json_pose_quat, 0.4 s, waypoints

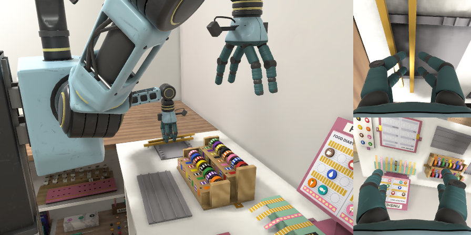R 392 -267 416, 0 0 -100, 0 100 0, 112, tips 19 -66 131, 19 66 131, -19 66 131, -19 -66 131. L 518 379 43, 1 0 -100, -17 -99 0, 23, tips 19 19 131, 19 -19 131, -19 -19 131, -19 19 131. Base. Camera -15 -735 532, 44 85 -30, 88 -47 -3
{"right": {"position": [0.392, -0.267, 0.416], "rotation": [0.000, -0.001, -1.000, -0.001], "gripper": 0.112, "thumb": [0.019, -0.066, 0.131], "index": [0.019, 0.066, 0.131], "middle": [-0.019, 0.066, 0.131], "ring": [-0.019, -0.066, 0.131]}, "left": {"position": [0.518, 0.379, 0.043], "rotation": [0.001, 0.996, -0.084, 0.003], "gripper": 0.023, "thumb": [0.019, 0.019, 0.131], "index": [0.019, -0.019, 0.131], "middle": [-0.019, -0.019, 0.131], "ring": [-0.019, 0.019, 0.131]}, "base": [0.000, 0.000, 0.000]}

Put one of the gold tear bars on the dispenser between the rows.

{"right": {"position": [0.392, -0.266, 0.416]}, "left": {"position": [0.517, 0.379, 0.031], "rotation": [0.000, 0.996, -0.084, 0.000], "gripper": 0.008, "thumb": [0.019, 0.012, 0.131], "index": [0.019, -0.011, 0.131], "middle": [-0.019, -0.011, 0.131], "ring": [-0.019, 0.011, 0.131]}}
